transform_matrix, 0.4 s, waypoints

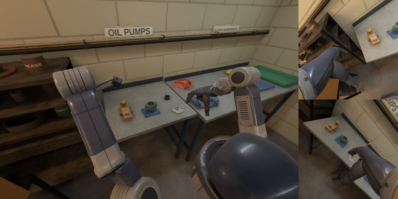R 325 -488 293, 0 0 -100, 100 0 0, 96, tips 15 -12 123, 24 105 124, 6 106 125, -10 40 66, -22 39 60. L 496 -50 334, 0 0 -100, -100 0 0, 96, tips 15 12 123, 21 -106 124, 4 -106 125, -13 -107 122, -28 -104 102. Base. Camera 99 -44 666, 66 -45 -60, -56 -83 0
right matrix: 0.001 1.000 0.002 0.325 1.000 -0.001 -0.003 -0.488 -0.003 0.002 -1.000 0.293; gripper: 0.096; thumb: 0.015 -0.012 0.123; index: 0.024 0.105 0.124; middle: 0.006 0.106 0.125; ring: -0.010 0.040 0.066; little: -0.022 0.039 0.060
left matrix: 0.001 -1.000 0.001 0.496 -1.000 -0.001 -0.002 -0.050 0.002 -0.001 -1.000 0.334; gripper: 0.096; thumb: 0.015 0.012 0.123; index: 0.021 -0.106 0.124; middle: 0.004 -0.106 0.125; ring: -0.013 -0.107 0.122; little: -0.028 -0.104 0.102
base: 0.000 0.000 0.000

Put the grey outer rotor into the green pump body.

right matrix: 0.000 1.000 -0.001 0.330 1.000 0.000 0.002 -0.494 0.002 -0.001 -1.000 0.289; middle: 0.005 0.106 0.125; ring: -0.010 0.040 0.067; little: -0.021 0.039 0.060
left matrix: 0.001 -1.000 -0.002 0.500 -1.000 -0.001 0.001 -0.055 -0.001 0.002 -1.000 0.332
base: 0.052 -0.073 0.000
